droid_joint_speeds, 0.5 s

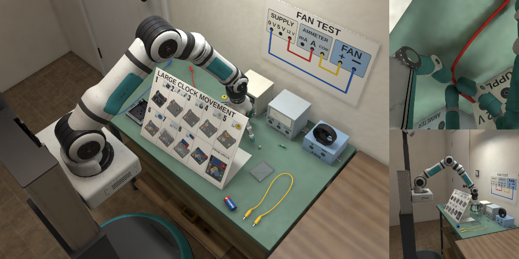R joints 11 49 96 2 28 -9, 639 -108 838, 13 -1 -99, 99 -6 13, 11, tips 0 -18 131, 100 -32 139, 9 6 133, -9 8 133, -100 -33 139. Torso joints 727. Base. Camera -138 -749 2051, 40 48 -78, 71 -70 -6

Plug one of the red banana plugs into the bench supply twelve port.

[0.01, 0.03, -0.01, 0.02, -0.03, -0.04, 1.00, 0.000, 0.002, 0.000, 0.000, 0.000, 0.001, -0.002, 0.000, 0.001, 0.001, -0.002, 0.002, 0.000, 0.001, -0.001, 0.000, 0.000, 0.000, 0.000]
